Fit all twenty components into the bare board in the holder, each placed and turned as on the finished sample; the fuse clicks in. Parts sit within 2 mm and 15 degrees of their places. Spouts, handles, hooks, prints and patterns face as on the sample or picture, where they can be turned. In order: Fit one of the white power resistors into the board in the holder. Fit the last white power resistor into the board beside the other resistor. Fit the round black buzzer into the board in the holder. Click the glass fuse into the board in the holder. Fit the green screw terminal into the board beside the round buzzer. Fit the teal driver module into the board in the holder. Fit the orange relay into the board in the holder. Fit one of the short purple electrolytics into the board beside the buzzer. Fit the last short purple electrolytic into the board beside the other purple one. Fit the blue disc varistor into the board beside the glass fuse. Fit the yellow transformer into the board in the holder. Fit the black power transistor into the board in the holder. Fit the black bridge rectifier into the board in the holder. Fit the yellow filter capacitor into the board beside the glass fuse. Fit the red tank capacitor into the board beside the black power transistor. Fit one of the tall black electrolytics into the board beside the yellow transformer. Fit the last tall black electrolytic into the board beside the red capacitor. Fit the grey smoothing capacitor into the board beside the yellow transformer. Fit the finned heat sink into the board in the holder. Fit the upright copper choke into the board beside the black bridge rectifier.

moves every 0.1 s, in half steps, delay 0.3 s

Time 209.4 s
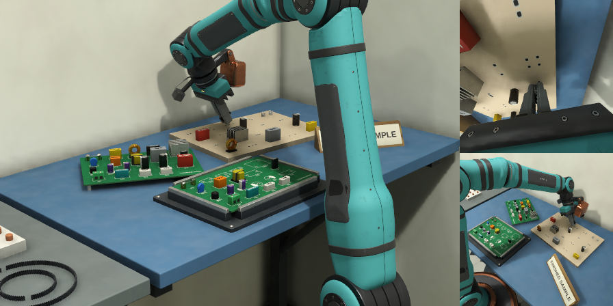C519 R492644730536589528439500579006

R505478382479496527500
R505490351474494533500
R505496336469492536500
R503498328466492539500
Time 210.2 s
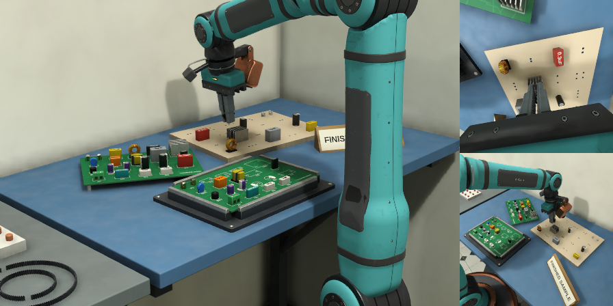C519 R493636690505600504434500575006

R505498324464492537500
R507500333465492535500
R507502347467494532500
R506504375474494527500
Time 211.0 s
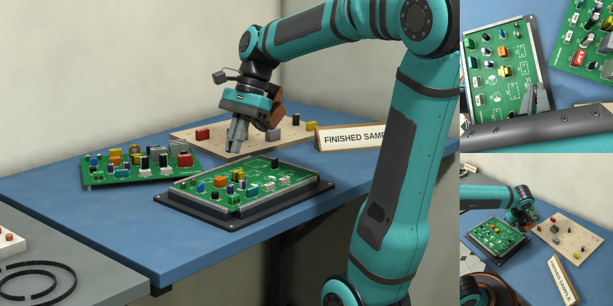C519 R495637638468589468429500570006

hold
hold
hold
hold
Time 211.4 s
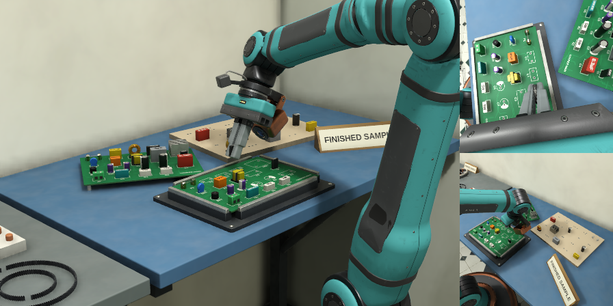C519 R495637635467588465428501570006

hold
R503498500
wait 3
R501508499
R501518499
R501522499
R501520499
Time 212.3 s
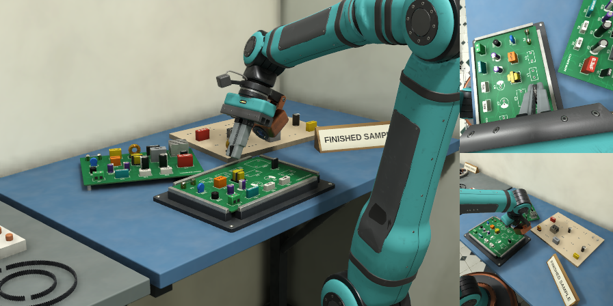C519 R495637635467588465428501570006

R501516499
R501514499
R501510499
R501508499
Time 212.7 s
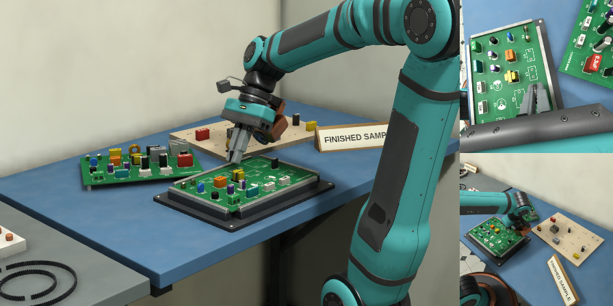C519 R495641635467588465428501570006

hold
hold
hold
R501498499500500500510
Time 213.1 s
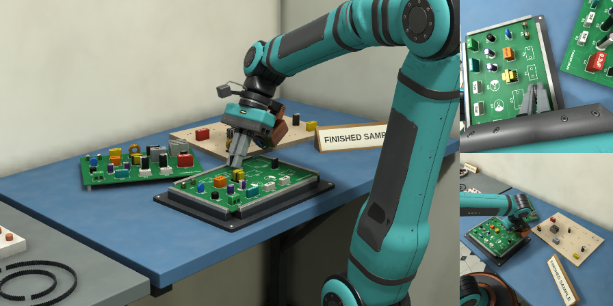C519 R495643635467588465428501570006

R501498499500500500507
hold
hold
hold
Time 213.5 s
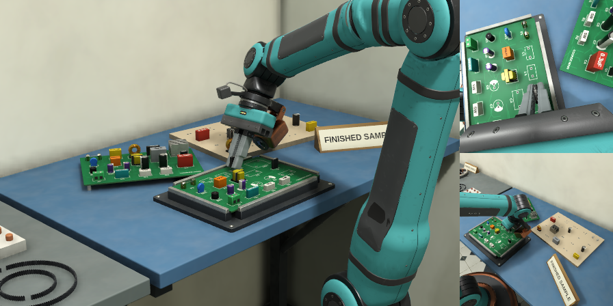C519 R495643635467588465428501570015

hold
R501474499
R503452503
R511448514503502500500
R522464531504502496509
R537482561507504493500
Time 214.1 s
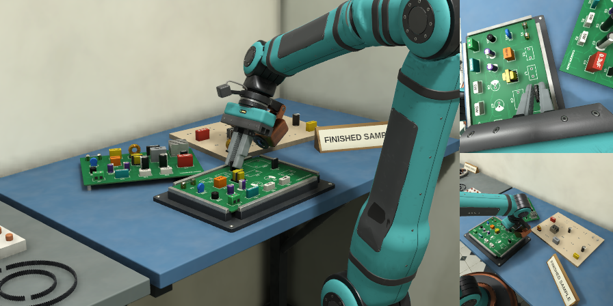C519 R495640635467588465428501570013

R553490588511504489500
R568494610514504486500
R576496623515506484500
R579500628515506484500
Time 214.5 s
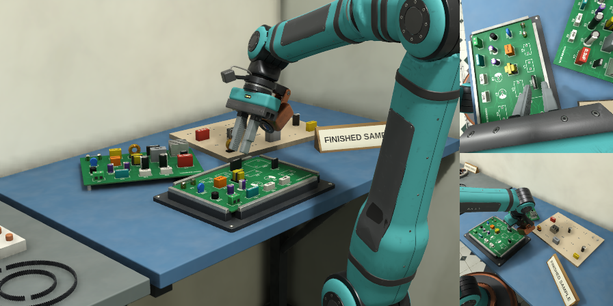C519 R499636642469590468430501571022

R581502630517506483500
R582500632516506482500
R582500633516506482500
R582500630516506482500
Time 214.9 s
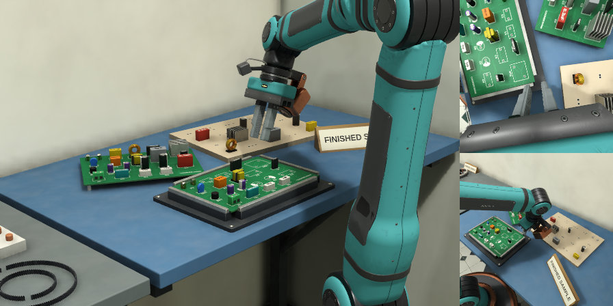C519 R513635666477595478432500574022

R583502630517506481500
R583502630517506480500
R581504630516506482500
R576510624515506482500
